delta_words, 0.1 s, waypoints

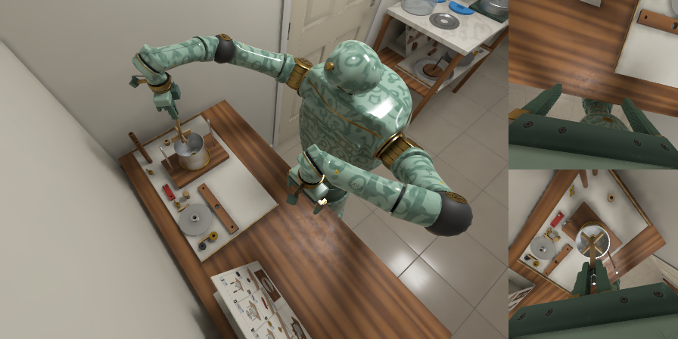R -290 679 608, 3 100 0, -8 1 100, 11. L 139 757 328, 1 100 0, -61 0 79, 110. Base. Camera 1004, -2 87 49, 100 2 0

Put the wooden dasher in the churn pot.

R right 4 down 2 ccw 1 tipleft 1 close 11 L right 0 tipaway 0 B500500500
